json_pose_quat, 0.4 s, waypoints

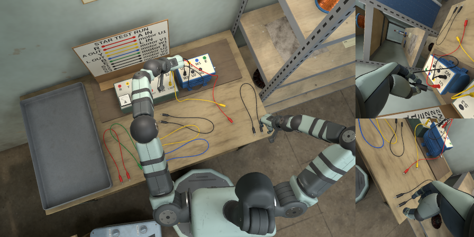R 383 -256 971, -29 -16 -94, 81 49 -33, 17, tips 13 19 104, 12 60 105, 6 36 62, -8 34 55. L 664 147 1116, 36 0 -93, -26 96 -10, 0, tips 4 -31 104, 17 -44 105, 6 -38 53, -8 -36 47. Base. Camera 141 171 2268, 24 -1 -97, -6 -100 0
{"right": {"position": [0.383, -0.256, 0.971], "rotation": [0.089, -0.484, -0.859, 0.141], "gripper": 0.017, "thumb": [0.013, 0.019, 0.104], "index": [0.012, 0.060, 0.105], "middle": [0.006, 0.036, 0.062], "ring": [-0.008, 0.034, 0.055]}, "left": {"position": [0.664, 0.147, 1.116], "rotation": [0.181, -0.138, 0.973, -0.025], "gripper": 0.000, "thumb": [0.004, -0.031, 0.104], "index": [0.017, -0.044, 0.105], "middle": [0.006, -0.038, 0.053], "ring": [-0.008, -0.036, 0.047]}, "base": [0.000, 0.000, 0.000]}

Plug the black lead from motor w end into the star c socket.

{"right": {"rotation": [0.089, -0.484, -0.859, 0.142], "index": [0.012, 0.061, 0.105], "middle": [0.006, 0.036, 0.063], "ring": [-0.008, 0.035, 0.055]}, "left": {"position": [0.719, 0.193, 1.061], "rotation": [0.283, -0.097, 0.954, -0.003], "thumb": [0.013, -0.053, 0.096], "index": [0.017, -0.025, 0.096], "middle": [0.006, -0.037, 0.053]}}
